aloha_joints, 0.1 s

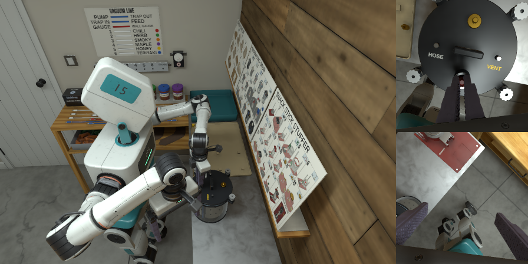R joints 162 51 -126 89 -49 115 -101, 359 -338 1294, 0 0 -100, -72 -70 0, 128. L joints 106 14 -86 99 -74 95 -62, 380 -1 1077, 0 0 -100, 51 -86 0, 8. Torso joints 395. Base. Camera 481 -702 1997, -11 75 -66, 99 15 -1
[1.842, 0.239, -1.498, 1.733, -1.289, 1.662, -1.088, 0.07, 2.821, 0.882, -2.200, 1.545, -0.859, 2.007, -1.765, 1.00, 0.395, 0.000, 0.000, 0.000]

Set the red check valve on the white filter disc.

[1.837, 0.240, -1.501, 1.737, -1.294, 1.657, -1.086, 0.00, 2.821, 0.882, -2.200, 1.545, -0.859, 2.007, -1.765, 1.00, 0.395, 0.000, 0.000, 0.000]
